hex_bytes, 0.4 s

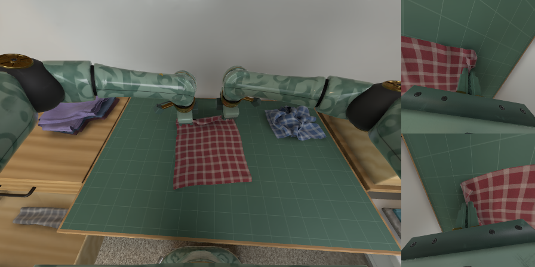R 97 437 441, -2 94 33, 7 33 -94, 2. L -55 439 417, -2 95 32, -7 -32 94, 3. Base. Head 0 52. Camera 1282, 0 78 62, 100 0 0

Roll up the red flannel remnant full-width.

80C7D278CB508057FDFFF8068277934AF80B805F33800800800800800
